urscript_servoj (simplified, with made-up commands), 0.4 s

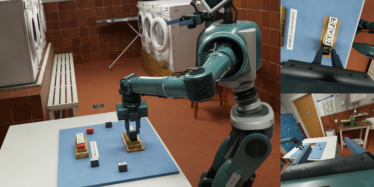R joints 7 44 69 133 -67 89 -6, 295 -355 407, 78 61 -9, 62 -79 0, 110. L joints 67 81 -76 118 -87 70 -33, 387 316 82, 11 -27 -96, -92 -39 1, 27. Torso joints 410. Base. Camera 21 1641 617, 23 -93 -27, -97 -22 -8
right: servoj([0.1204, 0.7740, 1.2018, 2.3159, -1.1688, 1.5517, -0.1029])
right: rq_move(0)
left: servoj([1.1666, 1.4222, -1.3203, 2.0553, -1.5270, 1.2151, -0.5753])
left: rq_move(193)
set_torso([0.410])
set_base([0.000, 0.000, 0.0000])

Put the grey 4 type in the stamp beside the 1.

left: servoj([1.1464, 1.4057, -1.3328, 2.0470, -1.5502, 1.1892, -0.5690])
left: rq_move(252)
